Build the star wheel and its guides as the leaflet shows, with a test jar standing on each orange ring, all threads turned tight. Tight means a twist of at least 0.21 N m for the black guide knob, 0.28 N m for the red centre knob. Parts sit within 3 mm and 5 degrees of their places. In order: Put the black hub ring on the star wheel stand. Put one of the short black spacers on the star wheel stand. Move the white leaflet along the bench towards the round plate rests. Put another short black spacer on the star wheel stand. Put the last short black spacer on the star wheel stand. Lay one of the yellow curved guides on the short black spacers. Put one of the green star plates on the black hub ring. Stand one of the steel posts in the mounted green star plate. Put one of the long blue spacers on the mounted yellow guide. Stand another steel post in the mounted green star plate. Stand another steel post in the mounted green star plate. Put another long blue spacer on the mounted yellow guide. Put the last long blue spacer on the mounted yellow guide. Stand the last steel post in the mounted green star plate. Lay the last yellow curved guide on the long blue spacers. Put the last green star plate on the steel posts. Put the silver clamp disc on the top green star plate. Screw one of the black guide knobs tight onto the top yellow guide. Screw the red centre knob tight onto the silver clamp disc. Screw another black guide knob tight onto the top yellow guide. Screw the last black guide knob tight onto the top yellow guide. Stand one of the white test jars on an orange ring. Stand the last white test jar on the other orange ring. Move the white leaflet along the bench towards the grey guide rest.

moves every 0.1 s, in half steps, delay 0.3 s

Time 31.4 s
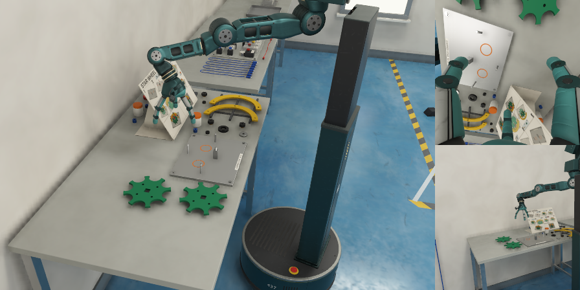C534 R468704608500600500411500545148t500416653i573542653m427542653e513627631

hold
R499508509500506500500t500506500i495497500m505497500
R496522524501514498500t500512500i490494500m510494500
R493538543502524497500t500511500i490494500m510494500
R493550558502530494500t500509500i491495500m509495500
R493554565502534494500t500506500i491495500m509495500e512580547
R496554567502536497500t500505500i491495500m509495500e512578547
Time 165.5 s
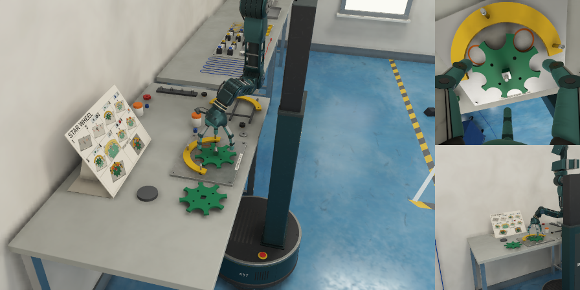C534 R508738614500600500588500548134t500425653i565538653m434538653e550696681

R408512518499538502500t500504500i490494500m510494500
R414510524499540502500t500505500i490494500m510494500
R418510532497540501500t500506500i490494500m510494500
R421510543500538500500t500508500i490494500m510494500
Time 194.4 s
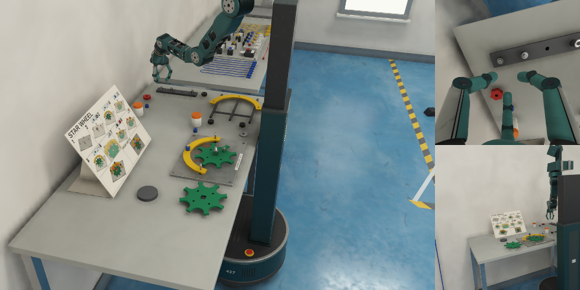C534 R432739769501600499557499418042t500470653i525515653m475515653e491680708

R500508500
hold
hold
R500516500t500504500i497498500m503498500
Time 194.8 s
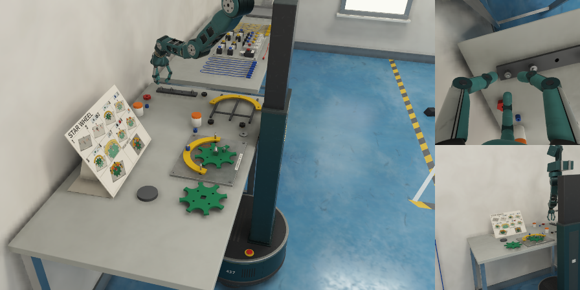C534 R431744775500600500554499416042t500470653i525515653m475515653e487674714

R501534498t500506500i495497500m505497500
R501538498t500506500i495497500
R498530499502500501500t500506500i495497500m505497500
R500528500t500506500i495497500m505497500
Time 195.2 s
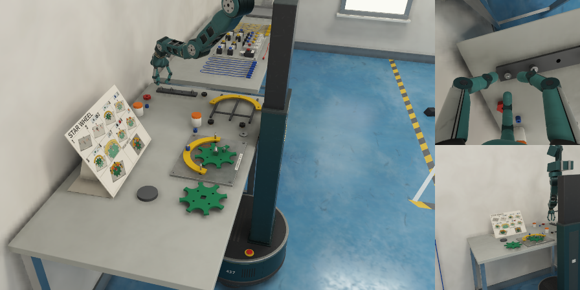C534 R431747774500600500555500416039t500473653i524514653m476514653e487674714

R500526500t500506500i495497500m505497500
R500516500t500506500i495497500m505497500
Rt500506500i495497500m505497500
Rt500506500i495497500m505497500
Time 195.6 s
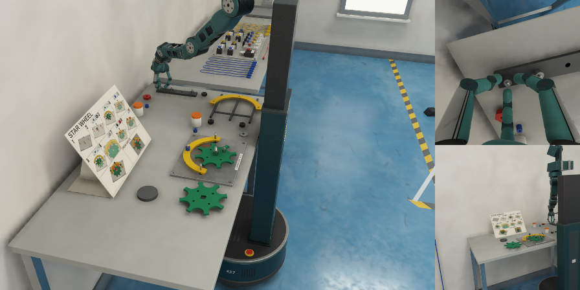C534 R431753774500600500555500416024t500480653i518510653m482510653e485672716

Rt500506499i494497499m505497499
Rt500502499i497498499m502499499
Rt500508495i489494494m510494494
Rt500514492i482490488m518490489
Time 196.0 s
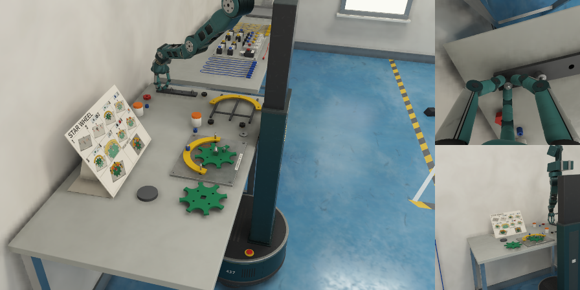C534 R431755774500600500555500416013t500487654i514508654m487508653e484670717

Rt500518490i477487484m522487485
hold
hold
R499482497
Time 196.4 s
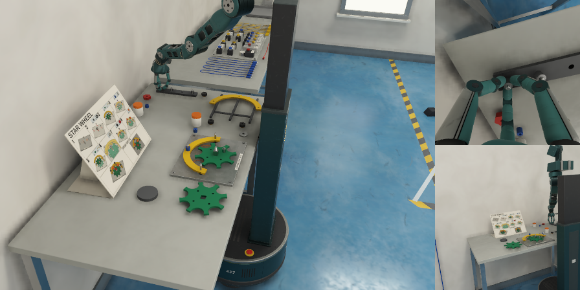C534 R431755774500600500555500416010t500488652i512507653m488507652e484671717

R501466491500498500500
R506464473500494500500
R511470452501492498500
R517478427501490498500
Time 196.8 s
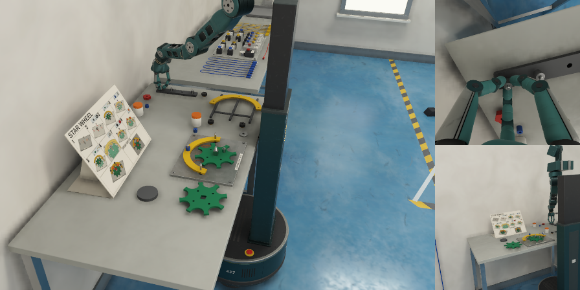C534 R431752774500600500555500416009t500488652i512507652m488507652e485671716

R522484409501486498500
R526492397501484498500
R528494394501482498500
R529494392501482498500
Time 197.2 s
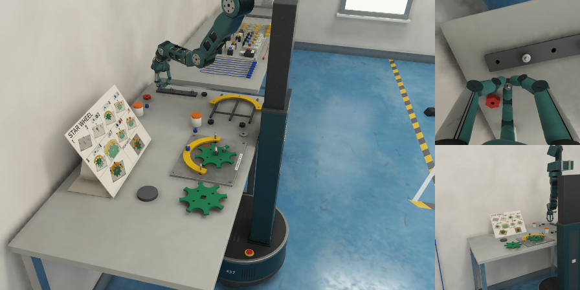C534 R434747762500600501560501420009t500488652i512507652m488507652e492682706

R530496390501482498500
R532496391501482498500
R533496392499482497500
R535496394499480497500
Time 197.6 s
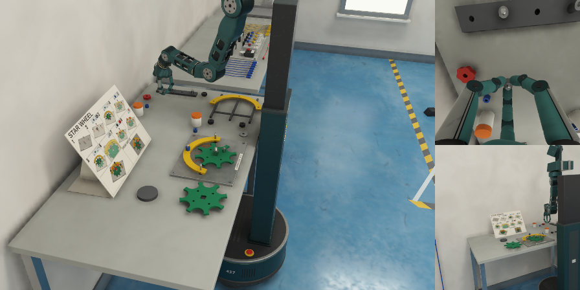C534 R440745740501600503570501428009t500488652i512507652m488507652e504692690

R537496395499478497500
R538494393498478499500
R537494395498478499500
R540494394498478499500
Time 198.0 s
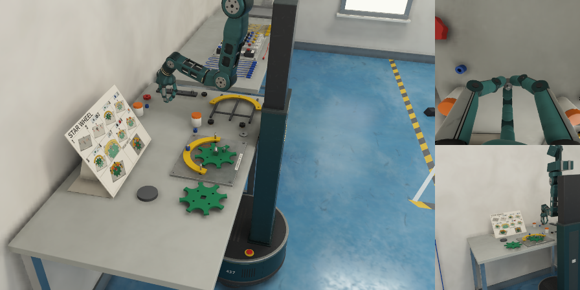C534 R447745717502600504579501439009t500488652i512507652m488507652e518696678

R541494395498478499500
R543492396498476499500
R542492398497476498500
R543492396497474498500
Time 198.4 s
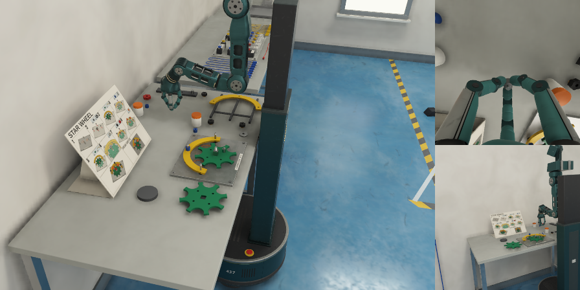C534 R455743695502600505588501453009t500488652i512507652m488507652e532696673

R543492396497474498500
R546492396497474498500
R546490396497474498500
R547490397497472498500
